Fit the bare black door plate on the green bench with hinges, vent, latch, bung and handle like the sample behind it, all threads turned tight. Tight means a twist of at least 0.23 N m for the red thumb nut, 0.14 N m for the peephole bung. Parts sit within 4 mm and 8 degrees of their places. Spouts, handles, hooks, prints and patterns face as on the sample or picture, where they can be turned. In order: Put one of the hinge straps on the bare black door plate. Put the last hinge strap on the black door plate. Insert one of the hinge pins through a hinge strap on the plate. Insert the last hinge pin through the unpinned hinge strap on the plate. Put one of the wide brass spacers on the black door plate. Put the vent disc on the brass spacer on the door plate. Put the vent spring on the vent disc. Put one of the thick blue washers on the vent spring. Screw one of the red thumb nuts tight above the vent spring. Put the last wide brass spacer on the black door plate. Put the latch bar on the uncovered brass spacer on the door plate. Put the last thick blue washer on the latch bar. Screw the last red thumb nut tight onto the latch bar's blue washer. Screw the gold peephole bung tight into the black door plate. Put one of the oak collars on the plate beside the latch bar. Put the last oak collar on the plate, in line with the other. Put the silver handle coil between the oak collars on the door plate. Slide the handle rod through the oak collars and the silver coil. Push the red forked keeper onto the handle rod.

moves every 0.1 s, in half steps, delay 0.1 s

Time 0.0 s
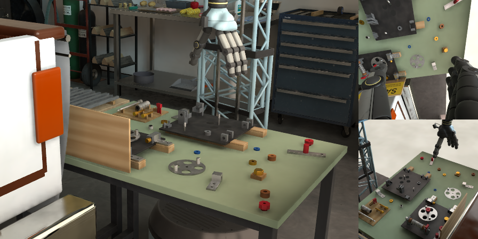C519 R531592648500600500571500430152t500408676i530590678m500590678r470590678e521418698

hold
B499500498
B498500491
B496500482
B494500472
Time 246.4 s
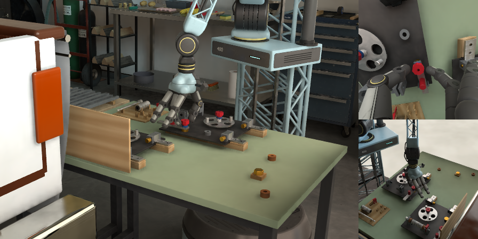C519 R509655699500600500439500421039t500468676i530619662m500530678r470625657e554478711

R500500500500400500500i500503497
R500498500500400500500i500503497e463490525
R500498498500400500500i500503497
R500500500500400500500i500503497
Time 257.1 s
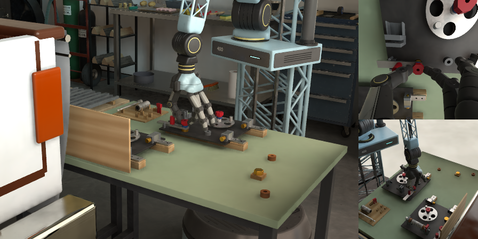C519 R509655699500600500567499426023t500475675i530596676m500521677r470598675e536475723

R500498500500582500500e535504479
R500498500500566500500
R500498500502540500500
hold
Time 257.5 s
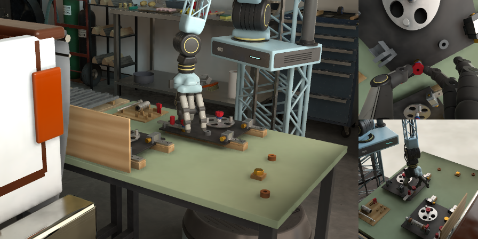C519 R509655699500600500532500405023t500475675i530595676m500521677r470595676e542476719

R500498500500502500500
hold
hold
R500498500500512500500
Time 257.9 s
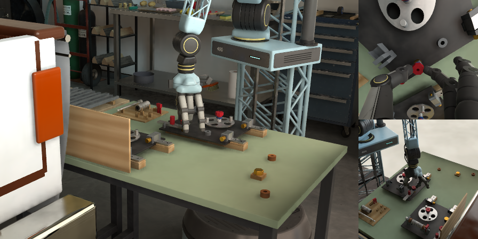C519 R509655699501600500532500405023t500475675i530595676m500521677r470595676e541476719

R500498500500530500500
R500498500500546500500
R500498500500556500500
R500498500500554500500
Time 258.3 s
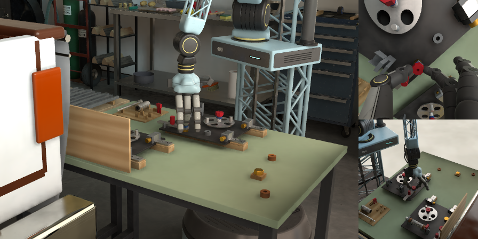C519 R509655699501600499503499400023t500475675i530595676m500521677r470595676e544476717

R500498500502546500500
R500498500502530500500
R500498500500514502500
hold
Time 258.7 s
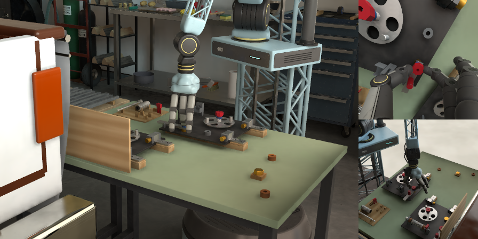C519 R509655699500600500481500402023t500475675i530595676m500521677r470595676e547477716

hold
hold
R500498500500518500500
R500498500500532500500
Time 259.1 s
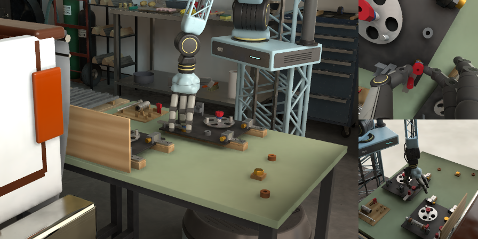C519 R509655699500600500477500403023t500475675i530595676m500521677r470595676e547477715

R500498500500538500500e522506485
R500498500500536500500
R500498500500524500500
hold
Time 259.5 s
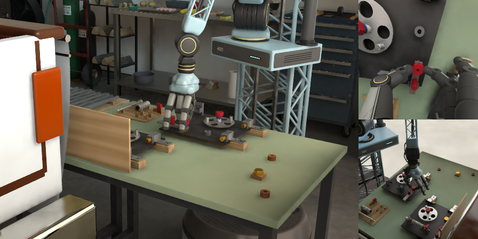C519 R509655699500600500457500410023t500475675i530595676m500521677r470595676e550477713

hold
Rt500517493m500474489r500499500
Rt500506498m500491497r500499500
Rt500499500m500500501r500501500
Rm500501500r500501500
hold
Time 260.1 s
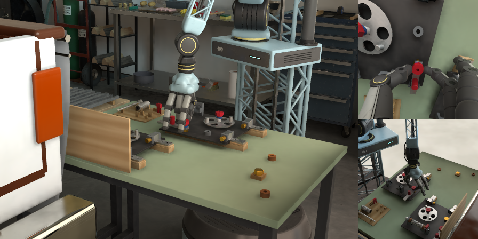C519 R509655699500600499456500410027t500473676i530595676m500523678r470596676e550477713

Rt500500499m500501499
Rt500498500m500502500
Rt500494500i500510495m500506500r500509495
Rt500493500i500517491m500507500r500517491
